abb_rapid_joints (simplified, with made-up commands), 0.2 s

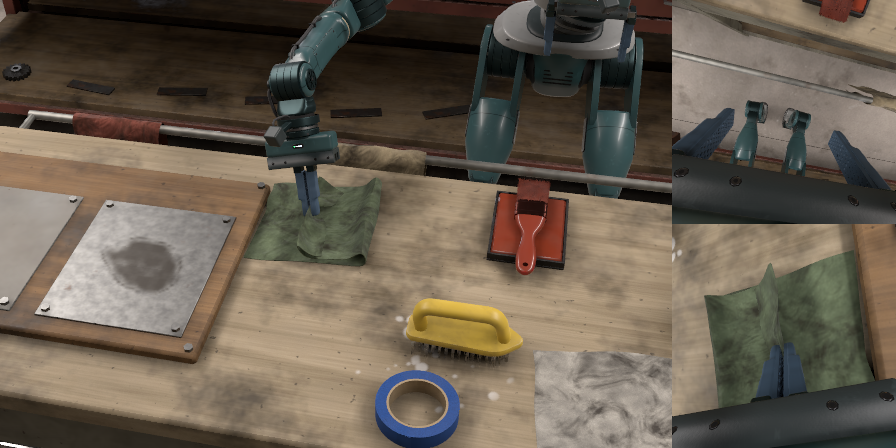R joints 79 33 -60 31 81 -68 -12, 709 -384 887, 46 22 -86, 11 -97 -20, 3. L joints 113 18 -86 92 -68 100 -104, 416 25 1057, 0 0 -100, 0 -100 0, 110. Torso joints 317. Camera 1872 -55 1902, -73 -18 -66, -22 98 -2
T_ROB_R: MoveAbsJ [79.4,32.9,-60.0,30.5,81.4,-68.1,-11.6], v10, fine, tool0;
T_ROB_R: g_MoveTo 2.7;
T_ROB_L: MoveAbsJ [112.5,18.1,-86.4,91.7,-68.0,99.5,-103.7], v10, fine, tool0;
T_ROB_L: g_MoveTo 110.0;
Set_torso [316.7];

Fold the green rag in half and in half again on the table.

T_ROB_R: MoveAbsJ [79.0,33.6,-59.9,32.0,81.3,-67.7,-11.0], v30, fine, tool0;
T_ROB_R: g_MoveTo 11.7;
